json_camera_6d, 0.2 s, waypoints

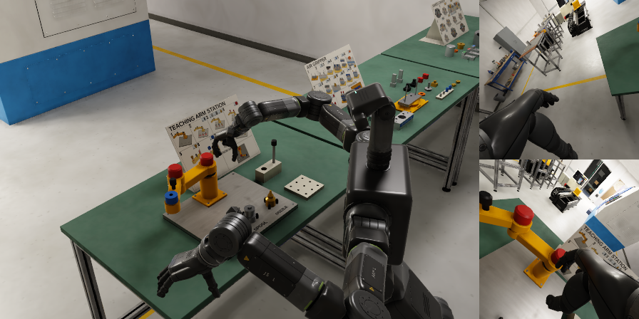R -51 -14 1865, 4 84 53, -84 -27 48, 54, tips 15 12 124, 24 81 125, 6 81 125, -10 41 66, -21 39 60. L -110 296 1134, 3 85 53, 97 10 -22, 96, tips 15 12 123, 21 -106 124, 4 -106 125, -13 -107 122, -28 -104 102. Base. Camera 1234, -3 -85 -53
{"right": {"position": [-0.051, -0.014, 1.865], "rotation": [-0.546, 0.465, -0.697, -0.837, -0.265, 0.478], "gripper": 0.054, "thumb": [0.015, 0.012, 0.124], "index": [0.024, 0.081, 0.125], "middle": [0.006, 0.081, 0.125], "ring": [-0.010, 0.041, 0.066], "little": [-0.021, 0.039, 0.060]}, "left": {"position": [-0.110, 0.296, 1.134], "rotation": [0.237, -0.524, 0.818, 0.971, 0.101, -0.216], "gripper": 0.096, "thumb": [0.015, 0.012, 0.123], "index": [0.021, -0.106, 0.124], "middle": [0.004, -0.106, 0.125], "ring": [-0.013, -0.107, 0.122], "little": [-0.028, -0.104, 0.102]}, "base": [0.000, 0.000, 0.000]}

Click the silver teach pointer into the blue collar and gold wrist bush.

{"right": {"position": [-0.016, -0.029, 1.912], "rotation": [-0.617, 0.440, -0.652, -0.786, -0.305, 0.538], "gripper": 0.054, "thumb": [0.016, 0.011, 0.124], "index": [0.024, 0.081, 0.125], "middle": [0.006, 0.081, 0.125], "ring": [-0.010, 0.041, 0.066], "little": [-0.021, 0.039, 0.060]}, "left": {"position": [-0.110, 0.296, 1.134], "rotation": [0.237, -0.524, 0.818, 0.971, 0.101, -0.216], "gripper": 0.096, "thumb": [0.015, 0.012, 0.123], "index": [0.021, -0.106, 0.124], "middle": [0.004, -0.106, 0.125], "ring": [-0.013, -0.107, 0.122], "little": [-0.028, -0.104, 0.102]}, "base": [0.000, 0.000, 0.000]}
